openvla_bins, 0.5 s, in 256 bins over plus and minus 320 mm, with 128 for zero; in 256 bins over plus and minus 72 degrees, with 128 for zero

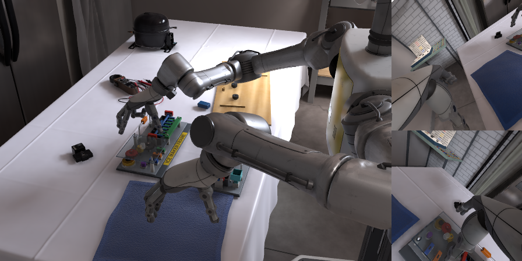R -172 -1 1390, -3 87 49, -100 -5 3, 104, tips 9 -10 133, 26 112 135, 7 113 135, -11 43 71. L -22 163 889, 1 84 54, 99 8 -13, 104, tips 9 10 133, 25 -112 135, 6 -113 135, -11 -113 131. Base. Camera 875, -1 -84 -54

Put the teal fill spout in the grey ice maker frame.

128 101 110 128 128 128 255 128 128 128 128 128 128 128 128 128 128 128 128 128 128 128 128 128 128 255 128 128 128 128 128 128 128 128 128 128 128 128 128 128 128
